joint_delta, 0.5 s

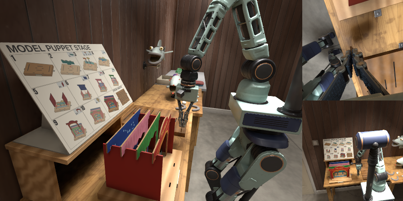R joints -11 20 17 135 -17 25 -47, 335 146 98, 3 -1 -100, 100 -1 3, 3. Torso joints 401. Base. Camera 302 857 448, 25 -91 -33, -96 -27 3

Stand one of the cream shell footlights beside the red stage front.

R323533511400490565683497
